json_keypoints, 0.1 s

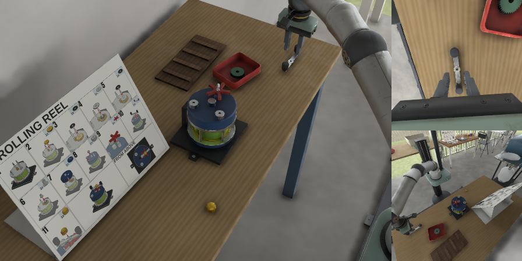R 558 -471 67, -1 0 -100, 100 -3 -1, 30. Camera 195 784 1056, 34 -59 -74, -87 -50 1
{"arm": {"points": [558.9, -471.3, 186.5, 533.4, -470.3, 66.6, 583.0, -471.7, 66.4]}}

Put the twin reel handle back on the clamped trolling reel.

{"arm": {"points": [558.3, -475.4, 182.2, 533.1, -475.6, 62.3, 582.7, -476.0, 62.1]}}
